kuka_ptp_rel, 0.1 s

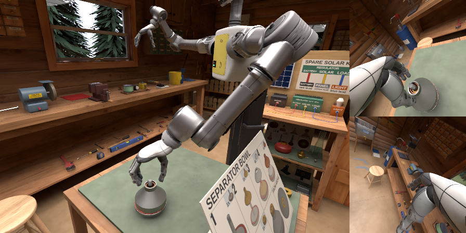R joints 62 74 -20 109 -105 99 -139, 565 -299 569, 1 0 -100, 100 0 1, 104, tips 9 -10 133, 25 112 135, 7 113 135, -11 113 131. L joints 35 89 -87 89 -16 -3 113, 533 578 135, 2 2 -100, -100 5 -2, 53, tips 13 -16 134, 25 -85 135, 6 -85 135, -11 -85 131. Torso joints 884. Base. Camera 521 1078 525, -12 -94 -33, -99 12 2

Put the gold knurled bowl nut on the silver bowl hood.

R: PTP_REL {A1 0.03, A2 0.02, A3 0.02, A4 0.05, A5 0.03, A6 0.03, A7 0.04}
L: PTP_REL {A1 -2.14, A2 2.49, A3 3.22, A4 1.26, A5 -0.53, A6 3.29, A7 -2.47}
L: GRIP(52.1)
